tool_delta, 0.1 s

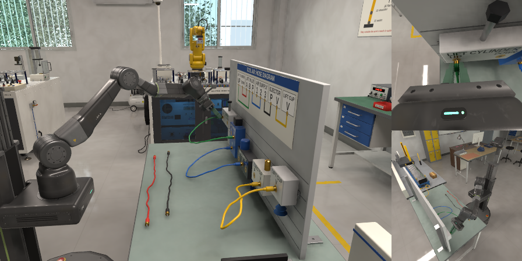R 126 387 1470, 66 75 6, 10 0 -100, 12. Base. Camera 570, 0 31 95, 100 0 0

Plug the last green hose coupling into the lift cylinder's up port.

R509499508501503499488
